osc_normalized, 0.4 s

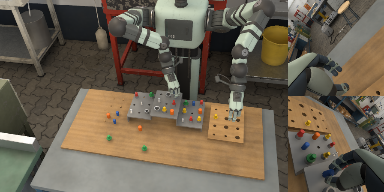R 398 26 970, 0 2 -100, 87 50 1, 13, tips 12 27 105, 20 53 106, 6 51 106, -8 36 48. L 572 302 1053, 0 -1 -100, -100 -9 0, 26, tips 12 -19 104, 20 -58 105, 5 -59 105, -8 -34 55. Base. Camera 1514 213 2103, -67 -21 -71, -23 97 -7

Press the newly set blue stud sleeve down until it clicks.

[0.067, 0.051, 0.083, -0.026, 0.009, 0.001, 0.35, 0.000, -0.015, 0.000, 0.000, 0.015, -0.006, -0.006, 0.022, -0.006, 0.000, -0.014, 0.041, 0.000, 0.000, 0.000, 0.000, 0.000, 0.000, 0.34, 0.000, 0.000, 0.000, 0.000, 0.000, 0.000, 0.000, 0.000, 0.000, 0.000, 0.000, 0.000, 0.000, 0.000, 0.000]
